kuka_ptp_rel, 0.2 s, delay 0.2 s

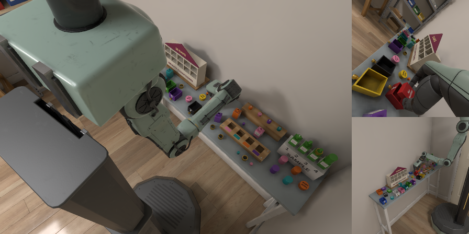R joints 11 8 95 33 -81 -81, 593 9 80, 24 -11 -97, 41 91 0, 20, tips 19 29 148, 20 82 150, 8 54 75, -14 52 67. Torso joints 771. Base. Camera -109 -265 1008, 43 34 -83, 59 -80 -2

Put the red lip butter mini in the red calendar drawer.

PTP_REL {A1 0.03, A2 -0.10, A3 -1.34, A4 0.17, A5 1.20, A6 -0.82}
GRIP(4.4)
